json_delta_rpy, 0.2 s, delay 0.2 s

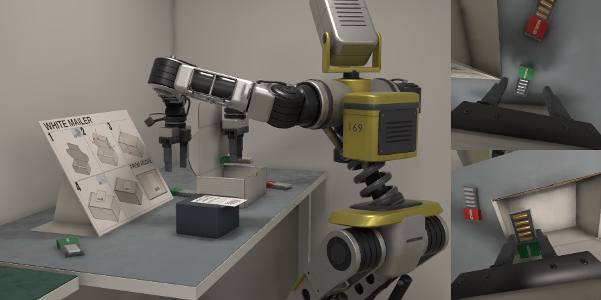R 371 144 876, 0 0 -100, -60 80 0, 41. L 481 291 850, 1 0 -100, 48 -88 0, 72. Base. Camera -1103 1137 1143, 83 -54 -14, -54 -84 -1

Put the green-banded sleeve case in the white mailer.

{"right": {"position": {"x": -0.3, "y": -0.1, "z": -38.0}, "grip": 0.01}, "left": {"position": {"x": -0.9, "y": 0.6, "z": -30.2}, "rotation": {"roll": 0.0, "pitch": -0.1, "yaw": -0.9}}}
